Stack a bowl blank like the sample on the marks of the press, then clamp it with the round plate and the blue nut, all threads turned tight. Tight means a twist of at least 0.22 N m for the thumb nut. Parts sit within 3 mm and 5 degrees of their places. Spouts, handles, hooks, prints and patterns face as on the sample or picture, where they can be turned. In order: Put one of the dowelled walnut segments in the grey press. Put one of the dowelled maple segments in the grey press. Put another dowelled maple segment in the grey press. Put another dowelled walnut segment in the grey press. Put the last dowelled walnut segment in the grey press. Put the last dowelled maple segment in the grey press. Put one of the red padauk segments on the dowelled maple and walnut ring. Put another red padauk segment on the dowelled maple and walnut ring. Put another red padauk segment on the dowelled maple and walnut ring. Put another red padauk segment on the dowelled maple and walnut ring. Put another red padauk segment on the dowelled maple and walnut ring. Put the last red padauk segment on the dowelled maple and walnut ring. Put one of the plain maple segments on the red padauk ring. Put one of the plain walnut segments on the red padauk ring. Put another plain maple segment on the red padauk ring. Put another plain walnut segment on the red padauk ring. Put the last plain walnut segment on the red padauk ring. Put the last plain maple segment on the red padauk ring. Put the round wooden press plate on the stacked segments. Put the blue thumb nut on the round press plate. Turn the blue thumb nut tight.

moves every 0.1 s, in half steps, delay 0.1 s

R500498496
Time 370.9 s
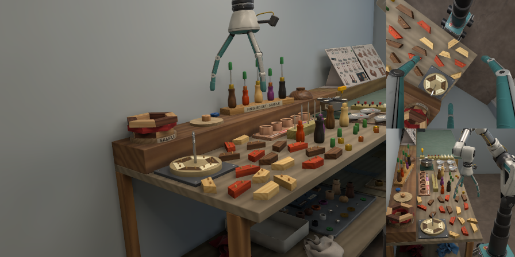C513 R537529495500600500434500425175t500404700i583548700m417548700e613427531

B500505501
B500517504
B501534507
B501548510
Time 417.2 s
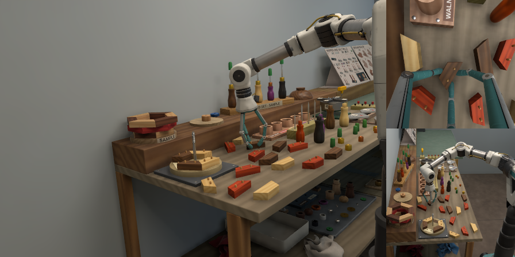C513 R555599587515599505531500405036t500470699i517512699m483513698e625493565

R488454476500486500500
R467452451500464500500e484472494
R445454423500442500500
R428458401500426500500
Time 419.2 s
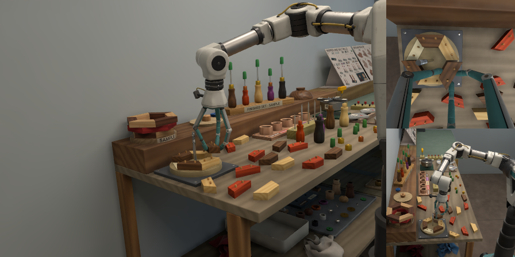C513 R513583533495599515597501525035t500470699i516512699m483512698e595483554

R498520498
R496528496506500500500
R494528496
R494522496
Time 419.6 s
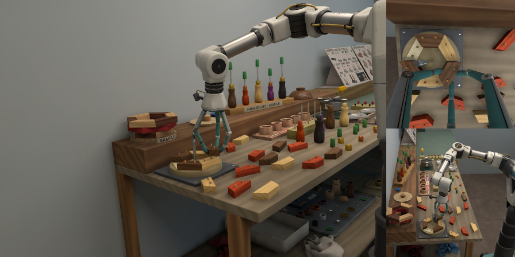C513 R513587533495598517597500525035t500470699i516512699m483512698e593485553

R496518496
R500518498
R502520496
R502516496
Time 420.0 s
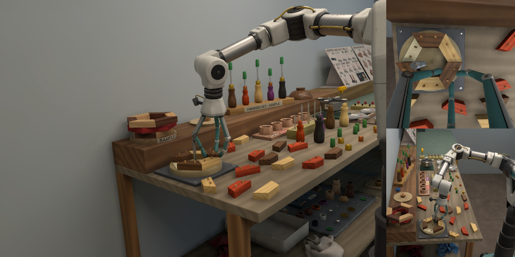C513 R512591533495598517597500525035t500470699i516512699m483512698e592487553

R500508496
hold
hold
R500498498t500504499i498497499m501498499
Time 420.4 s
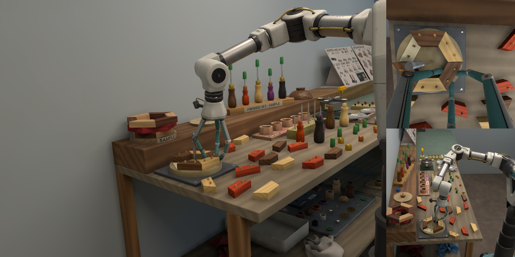C513 R512592533495598517597500525036t500469699i516513699m483513698e592487553

Rt500499500i500499500m500499500
R500496498i501500500m499500500
R500490498t500499500i502501500m498501500
R500472498t500498500i503501500m497501500
R500450494t500497500i503501500m497501500
R498426480t500493500i511505500m490504501
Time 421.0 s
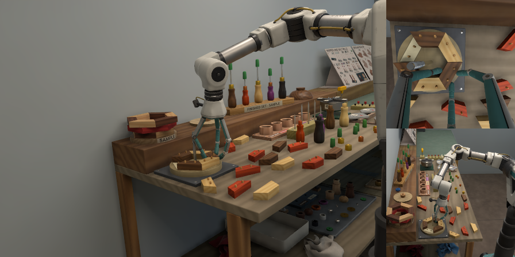C513 R512589533495598517597500525041t500466699i519514699m480514698e592486553

R497416458500502500500t500496500i511504501m490504501e498458490
R491438418498506498500t500499500i509503501m492503501e472462474
R486474376498508498500t500502500m496501500
R483510348498510498500i502500500m498500500
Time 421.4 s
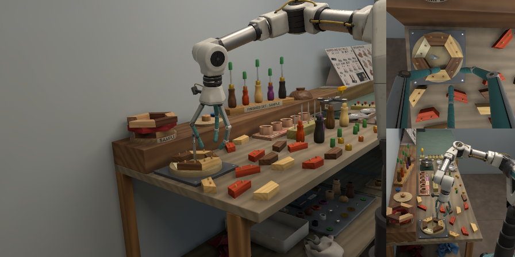C513 R511579520496599516597500522059t500463699i530518700m470518699e589479549

R481534342500510500500
R483550352498510500500
R486558368498510500500
R490554392498508500500
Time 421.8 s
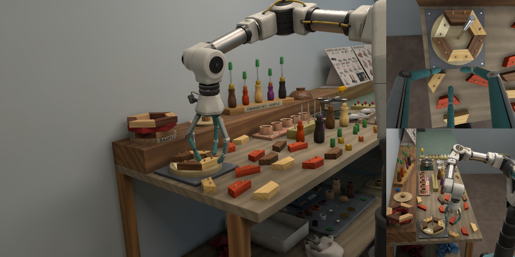C513 R508586499497599516598500517059t500464699i531518700m469518699e575482539

R493546418
R497528450
R500514474500502500500
hold
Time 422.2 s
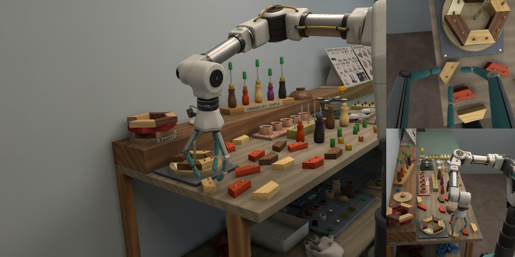C513 R507592488498599516599500515059t500464699i531518700m469518699e568486534

hold
R500498498
hold
R500506498
R500522498
R500536498
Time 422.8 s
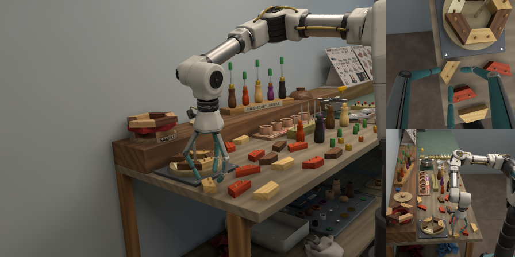C513 R507594488498599516599500515059t500464699i531518700m469518699e568487533

R500542498
R500534498
R500520498
hold
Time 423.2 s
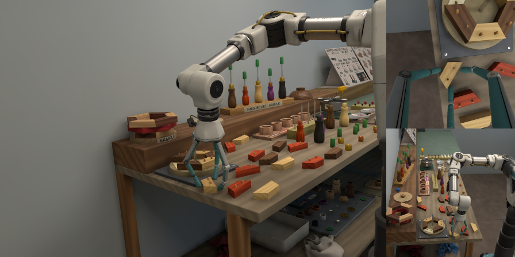C513 R507599488498599516599500515059t500464699i531518700m469518699e567491533

hold
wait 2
Rt500505500i496497500m504498500
hold
Rt500505500i495497500m504498500
